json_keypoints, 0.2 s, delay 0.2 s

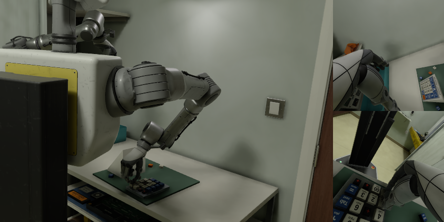R 471 -34 45, -1 -2 -100, -85 53 0, 0, tips 18 42 122, 20 58 124, 7 47 80, -11 43 71. L 591 160 493, 0 0 -100, -100 0 0, 104, tips 9 10 133, 25 -112 135, 6 -113 135, -11 -113 131. Base. Camera -667 -537 621, 93 30 -20, 32 -94 7
{"right": {"points": [472.5, -32.4, 164.5, 479.9, -39.5, 44.5, 462.9, -29.0, 44.5], "thumb": [18.2, 41.9, 122.5], "index": [19.6, 58.3, 124.4], "middle": [7.0, 46.6, 79.8], "ring": [-10.7, 43.4, 71.4]}, "left": {"points": [590.9, 159.9, 613.1, 528.8, 159.8, 493.2, 652.5, 159.8, 493.0], "thumb": [8.8, 9.9, 133.1], "index": [24.9, -112.5, 134.8], "middle": [6.5, -112.6, 135.3], "ring": [-11.4, -113.3, 131.3]}, "base": [0.0, 0.0, 0.000]}

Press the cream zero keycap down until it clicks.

{"right": {"points": [471.9, -34.3, 149.3, 479.6, -39.7, 29.2, 462.5, -29.2, 29.3], "thumb": [19.4, 48.0, 120.6], "index": [20.4, 51.9, 122.0], "middle": [7.0, 46.6, 76.8], "ring": [-10.6, 43.4, 68.4]}, "left": {"points": [590.6, 159.7, 613.3, 528.4, 159.7, 493.5, 652.1, 159.7, 493.1]}}
